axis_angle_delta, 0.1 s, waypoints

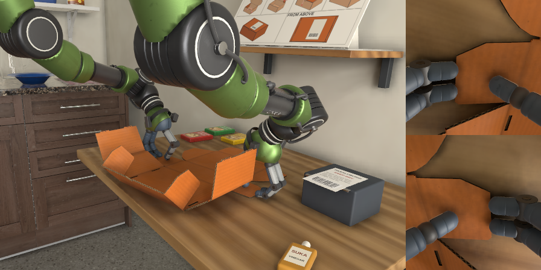R 554 -158 803, 1 16 -99, -5 -99 -16, 28, tips 0 -23 130, 12 22 130, -12 22 130. L 569 157 803, 0 -16 -99, -5 -99 16, 28, tips 0 23 130, 12 -22 131, -12 -22 130. Base. Camera -99 -521 1135, 76 60 -26, 63 -78 3

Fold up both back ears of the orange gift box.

right position: 0.0 1.0 2.0; rotation: 0.52 0.00 0.85 0.7; gripper: 2.8; thumb: 0.0 0.0 -0.1; index: 0.0 0.0 0.0; middle: 0.0 0.0 0.1
left position: -0.1 -0.9 2.0; thumb: 0.0 -0.1 0.0; index: 0.0 0.0 0.0; middle: 0.0 0.0 0.0
base: 0.1 0.0 0.0
